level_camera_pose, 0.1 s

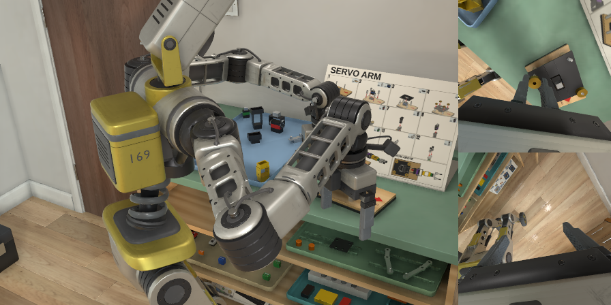R 182 627 912, 0 100 0, 44 0 -90, 110. L 212 783 1387, 0 100 0, 100 0 9, 23. Base. Camera 876, -3 46 89, 100 6 0
R546657478500600500544500410110 L553696597500600500600500509023 B500500500

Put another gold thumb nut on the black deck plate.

L553698597500600500600500509012
